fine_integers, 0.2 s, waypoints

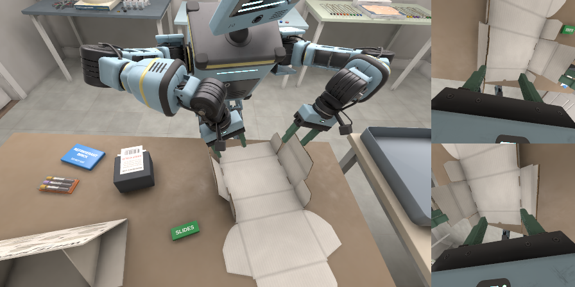R 514 -113 188, 0 34 -94, 5 -94 -34, 72. L 517 105 182, 0 -35 -94, -4 -94 35, 71. Base. Camera 888 -258 667, -63 16 -76, 21 98 3
51356,-11319,18783,-27984,-751,-111,7190,51659,10472,18243,27877,-515,28,7078,0,0,0

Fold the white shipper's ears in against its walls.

51301,-11954,20320,-28727,-4592,-484,7890,51499,11552,20084,28776,-3835,419,7578,-5,-6,0
